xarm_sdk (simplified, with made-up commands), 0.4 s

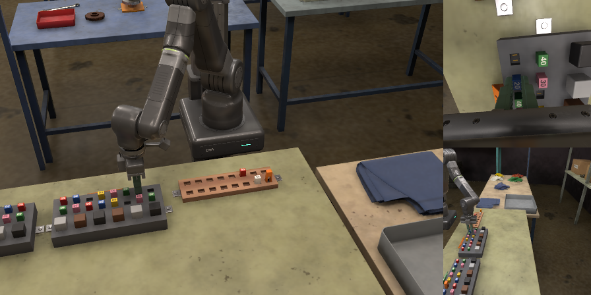R 415 -331 57, 0 -1 -100, 100 -1 0, 12. Base. Camera 1478 -339 971, -78 18 -60, 23 97 0
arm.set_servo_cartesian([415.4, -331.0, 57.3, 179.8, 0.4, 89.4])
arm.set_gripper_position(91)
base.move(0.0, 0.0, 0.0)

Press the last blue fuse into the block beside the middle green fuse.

arm.set_servo_cartesian([415.3, -330.8, 55.6, 180.0, 0.2, 89.4])
arm.set_gripper_position(207)
